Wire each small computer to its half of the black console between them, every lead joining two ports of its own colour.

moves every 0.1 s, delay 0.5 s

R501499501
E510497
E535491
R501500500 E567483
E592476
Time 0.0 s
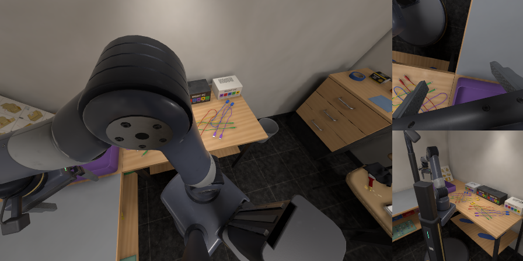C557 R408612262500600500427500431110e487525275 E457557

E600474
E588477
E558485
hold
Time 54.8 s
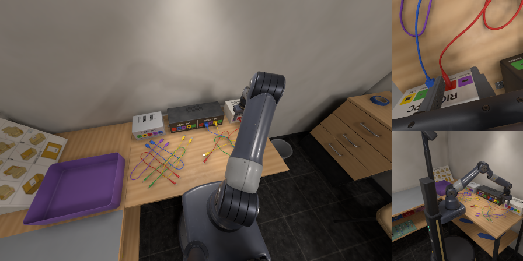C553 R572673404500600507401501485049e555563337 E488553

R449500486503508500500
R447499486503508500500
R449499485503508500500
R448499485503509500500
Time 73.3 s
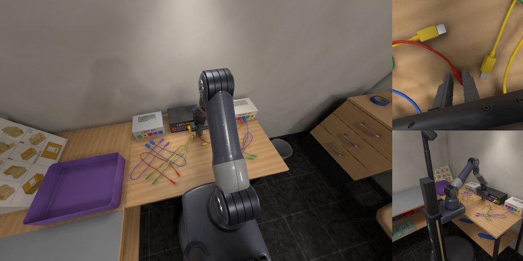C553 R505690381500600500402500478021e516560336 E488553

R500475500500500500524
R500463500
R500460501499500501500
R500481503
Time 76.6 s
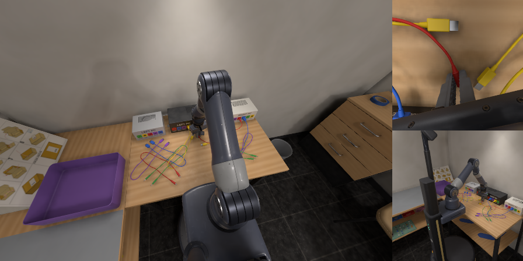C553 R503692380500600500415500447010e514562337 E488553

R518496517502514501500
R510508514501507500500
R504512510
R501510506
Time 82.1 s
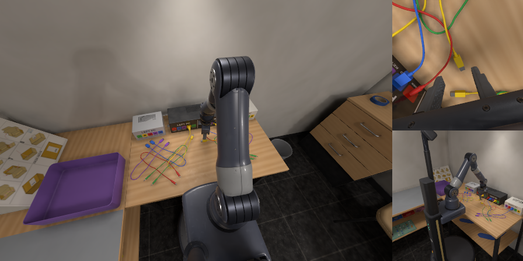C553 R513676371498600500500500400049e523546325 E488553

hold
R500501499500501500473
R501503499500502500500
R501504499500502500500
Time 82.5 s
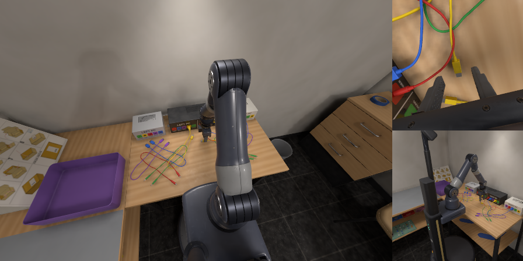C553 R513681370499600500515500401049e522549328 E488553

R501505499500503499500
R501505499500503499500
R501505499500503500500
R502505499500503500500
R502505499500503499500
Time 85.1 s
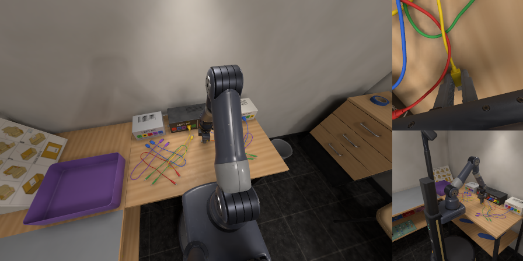C553 R514691370500600500505500400014e521556334 E488553

R515467505500509501500
R522464508500515502500
R533471512500519502500
R542482516501520502500
R547492518501520502500
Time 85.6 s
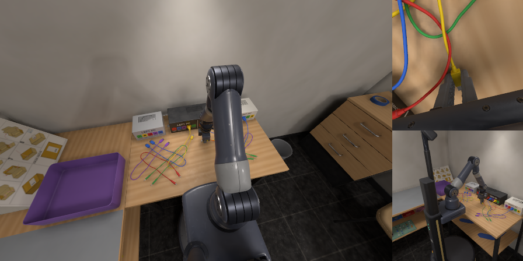C553 R515690370500600500505500400014e521555333 E488553

R547498517501519502500
R548500518501519501500
R549500518501520501500
R549500518501520502500
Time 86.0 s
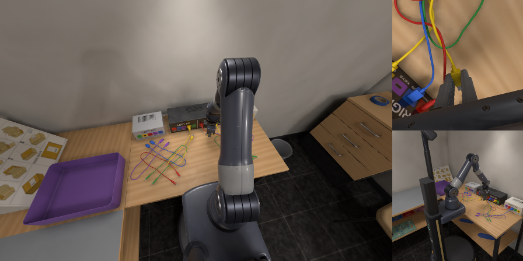C553 R524676374497600501485500401014e529548327 E488553

R548500518502520502500
R548500519502519501500
R548500518502519500500
R549499518502519500500
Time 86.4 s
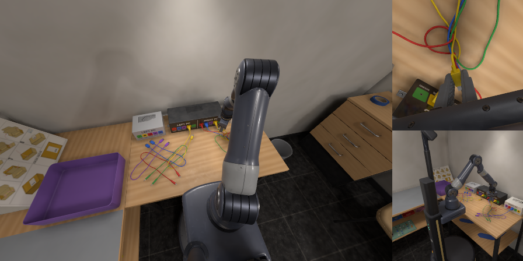C553 R544674382494600503457500410014e541550328 E488553

R550499519502519501500
R550499519502519500500
R550499519502520500500
R547500518502519500500
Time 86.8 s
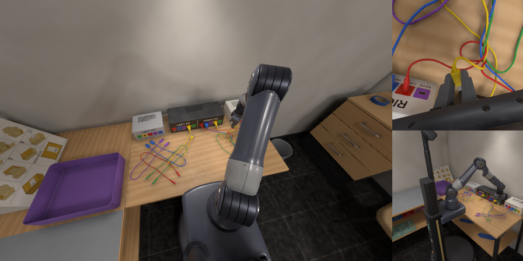C553 R565674391492599507431500427014e553555331 E488553

R544502518502517500500
R533506517502513500500
R520510514502508499500
R508511510
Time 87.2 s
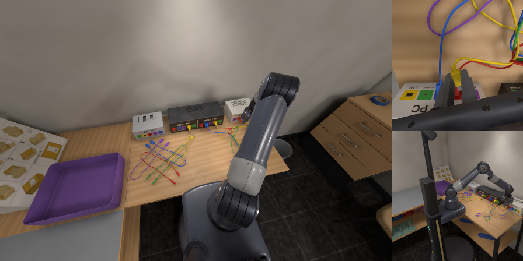C553 R587674400493599511413500451014e564563333 E488553

R501509507
hold
R499500501
hold
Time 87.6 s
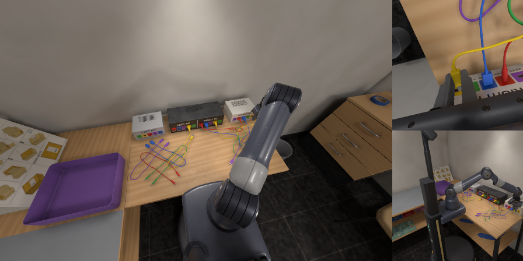C553 R605676408496599515403499475014e572574336 E488553

hold
hold
R500500499
R500501500
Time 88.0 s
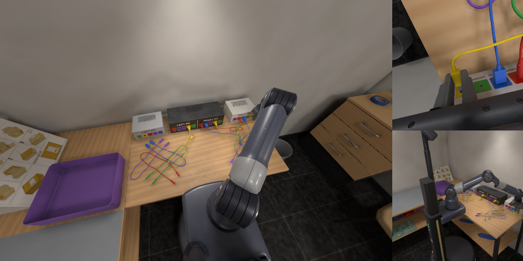C553 R607680411497599516402501478014e573579338 E488553

R500502501
R499502502
R499502502501499501500
R499502502
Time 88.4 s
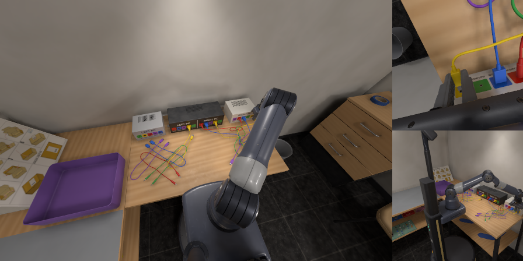C553 R607680412497599516402501478014e573579338 E488553

R500502502
R499501502
R499500503
R499500504
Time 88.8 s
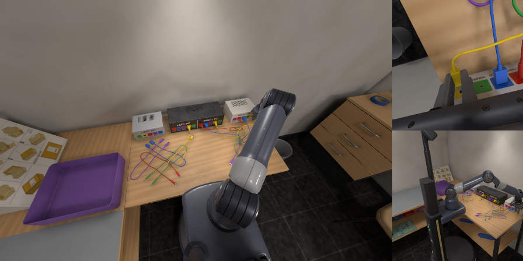C553 R607681412497599516402501478014e573581339 E488553

R499499504
R499499503
R499500503
R499499505
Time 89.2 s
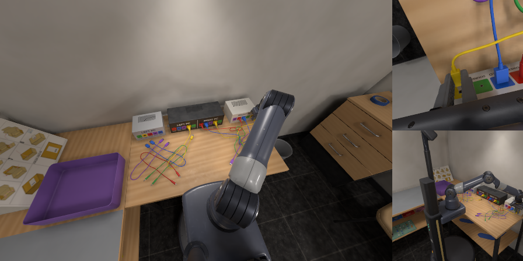C553 R607682413496598517403500477014e574582339 E488553

R498499506
R498499506
R498500506
R498500508
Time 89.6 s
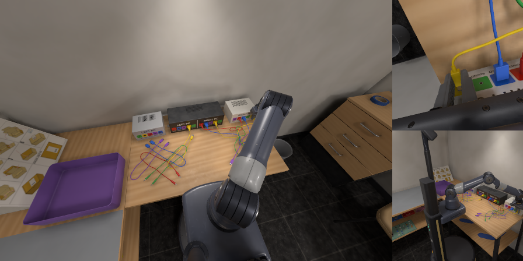C553 R606682415496599517403500477014e573584340 E488553

R498500509
R497500511
R500500500501500500500
R500500498
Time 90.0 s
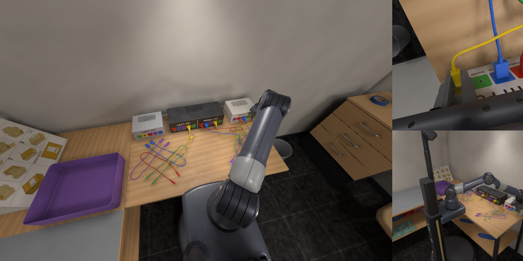C553 R606682417496599516403500477014e573585341 E488553

hold
hold
hold
hold
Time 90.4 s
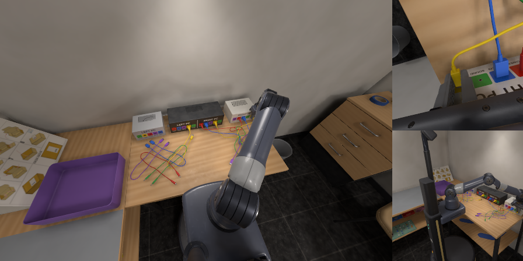C553 R606682418496599515403499477014e573587343 E488553

R499500498501500500510
hold
R500498499
hold
hold
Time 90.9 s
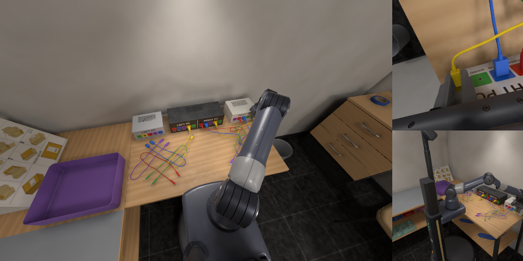C553 R606682417496599516403500477014e573586341 E488553

hold
R500495498
R501484495
R496477490500498500530
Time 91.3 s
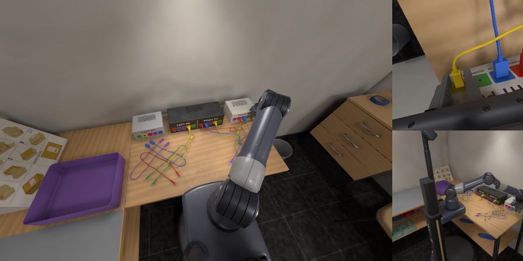C553 R606682417496599517403500477024e573585341 E488553

R481478483501496500500
R466484480502495501500
R455491482503494501500
R449497486503494501500
R447499486502494501500
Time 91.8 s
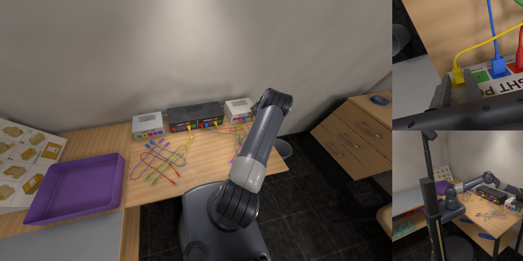C553 R606678416496598517403500477024e573583340 E488553

R448499487502494501500
R449499487502494501500
R448499487502494501500
R447499487502494501500
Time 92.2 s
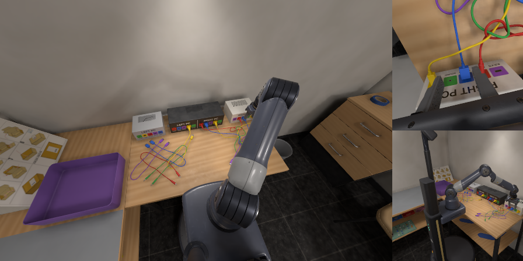C553 R590673408493598520405500469054e566567335 E488553

R448499487502494502500
R449499487502494502500
R448499487502494501500
R447499487502494501500
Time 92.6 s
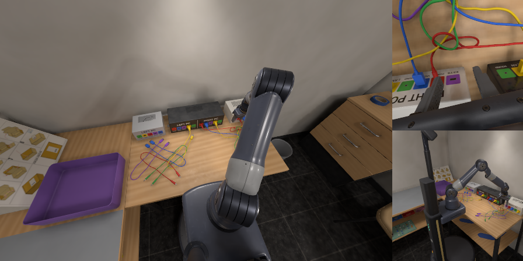C553 R567673402491597522408500461054e556558332 E488553

R447499487502494502500
R448499487503494502500
R448499487503493502500
R448499487502493502500
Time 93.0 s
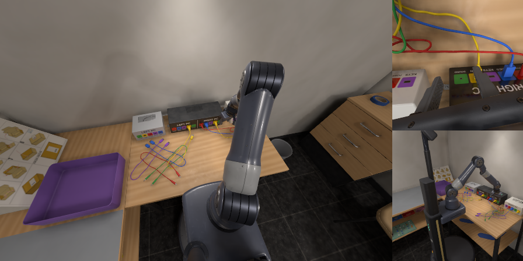C553 R544672397487596524412500452054e545552330 E488553

R448499487502494502500
R449499487502495502500
R447499487502494502500
R447499487502494502500
